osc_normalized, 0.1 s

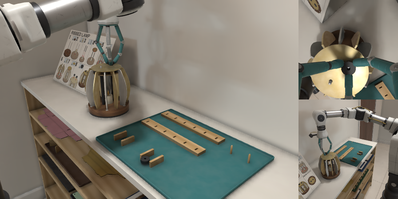R 541 162 206, 0 0 -100, 47 -88 0, 20, tips 0 -16 199, 15 8 199, -14 9 199. Base. Camera 59 -779 478, 54 75 -39, 81 -58 -1

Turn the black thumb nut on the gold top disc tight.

[0.000, 0.000, 0.000, 0.002, 0.002, -0.338, 0.94, 0.000, 0.000, 0.000, 0.000, 0.000, 0.000, 0.000, 0.000, 0.000, 0.000, 0.000, 0.000]
